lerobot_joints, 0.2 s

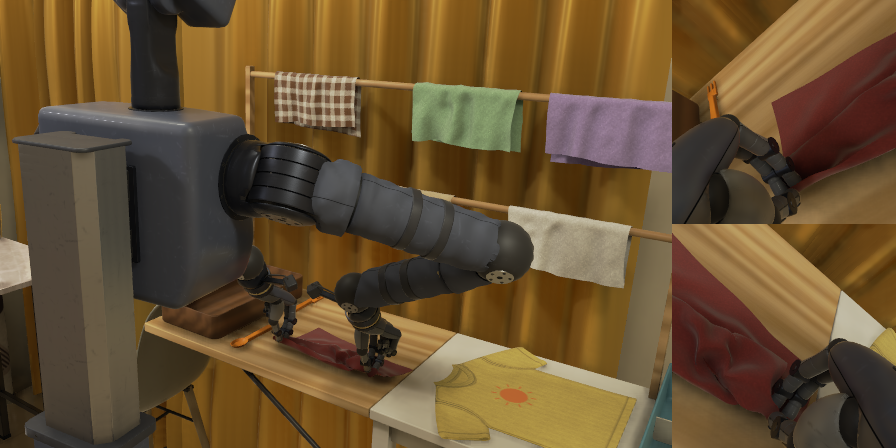R joints 62 57 -112 124 9 -67 103, 399 -221 31, -3 1 -100, 99 -12 -3, 0, tips 16 43 121, 23 58 124, 5 56 124, -10 43 56, -22 42 51. L joints 52 24 -95 108 14 -80 88, 429 9 28, -3 1 -100, -99 11 3, 0, tips 16 -42 122, 23 -56 125, 6 -55 124, -10 -43 56, -22 -42 51. Torso joints 772. Base. Camera -715 -689 680, 86 43 -28, 46 -89 4
{"right_j1.pos": 61.8, "right_j2.pos": 57.3, "right_j3.pos": -111.7, "right_j4.pos": 124.3, "right_j5.pos": 9.4, "right_j6.pos": -67.3, "right_j7.pos": 103.1, "right_grip.pos": 0, "right_thumb_x.pos": 16.2, "right_thumb_y.pos": 42.9, "right_thumb_z.pos": 121.4, "right_index_x.pos": 22.6, "right_index_y.pos": 58.0, "right_index_z.pos": 124.4, "right_middle_x.pos": 5.4, "right_middle_y.pos": 56.3, "right_middle_z.pos": 123.6, "right_ring_x.pos": -9.8, "right_ring_y.pos": 43.4, "right_ring_z.pos": 55.5, "right_little_x.pos": -22.0, "right_little_y.pos": 41.8, "right_little_z.pos": 50.8, "left_j1.pos": 51.6, "left_j2.pos": 23.8, "left_j3.pos": -95.1, "left_j4.pos": 108.4, "left_j5.pos": 14.4, "left_j6.pos": -79.8, "left_j7.pos": 87.8, "left_grip.pos": 0, "left_thumb_x.pos": 15.8, "left_thumb_y.pos": -42.3, "left_thumb_z.pos": 122.3, "left_index_x.pos": 22.9, "left_index_y.pos": -56.2, "left_index_z.pos": 124.7, "left_middle_x.pos": 6.2, "left_middle_y.pos": -55.5, "left_middle_z.pos": 124.2, "left_ring_x.pos": -10.5, "left_ring_y.pos": -42.6, "left_ring_z.pos": 56.0, "left_little_x.pos": -21.9, "left_little_y.pos": -41.8, "left_little_z.pos": 51.0, "t1.pos": 771.8, "forward.pos": 0.0, "left.pos": 0.0, "turn_left.pos": 0.0}

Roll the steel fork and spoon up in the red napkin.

{"right_j1.pos": 65.3, "right_j2.pos": 57.9, "right_j3.pos": -112.9, "right_j4.pos": 124.4, "right_j5.pos": 14.2, "right_j6.pos": -66.0, "right_j7.pos": 101.3, "right_grip.pos": 0, "right_thumb_x.pos": 17.4, "right_thumb_y.pos": 55.0, "right_thumb_z.pos": 116.2, "right_index_x.pos": 21.6, "right_index_y.pos": 50.1, "right_index_z.pos": 121.3, "right_middle_x.pos": 5.2, "right_middle_y.pos": 49.8, "right_middle_z.pos": 120.5, "right_ring_x.pos": -9.9, "right_ring_y.pos": 43.0, "right_ring_z.pos": 55.6, "right_little_x.pos": -21.7, "right_little_y.pos": 41.8, "right_little_z.pos": 50.8, "left_j1.pos": 53.5, "left_j2.pos": 23.7, "left_j3.pos": -94.6, "left_j4.pos": 108.1, "left_j5.pos": 18.8, "left_j6.pos": -79.7, "left_j7.pos": 86.7, "left_grip.pos": 0, "left_thumb_x.pos": 17.7, "left_thumb_y.pos": -57.3, "left_thumb_z.pos": 116.0, "left_index_x.pos": 21.6, "left_index_y.pos": -47.4, "left_index_z.pos": 121.5, "left_middle_x.pos": 5.9, "left_middle_y.pos": -47.9, "left_middle_z.pos": 121.0, "left_ring_x.pos": -10.7, "left_ring_y.pos": -42.6, "left_ring_z.pos": 55.8, "left_little_x.pos": -21.1, "left_little_y.pos": -41.0, "left_little_z.pos": 51.6, "t1.pos": 771.6, "forward.pos": 0.0, "left.pos": 0.0, "turn_left.pos": 0.0}
